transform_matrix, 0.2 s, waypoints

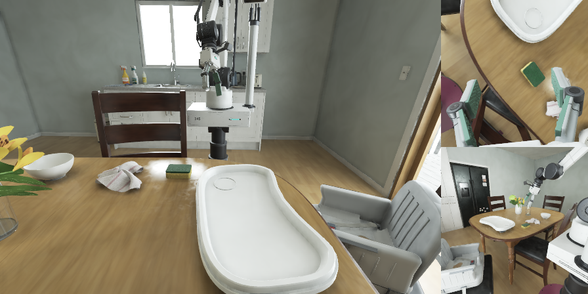R 500 -20 1079, 43 11 -89, 82 -46 34, 97. Camera 1332 12 1163, -93 0 -37, 0 100 2
matrix: 0.375 0.819 0.434 0.500 0.881 -0.460 0.108 -0.020 0.288 0.342 -0.894 1.079; gripper: 0.097

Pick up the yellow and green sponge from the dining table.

matrix: 0.273 0.874 0.401 0.548 0.958 -0.207 -0.200 -0.071 -0.092 0.439 -0.894 1.049; gripper: 0.096
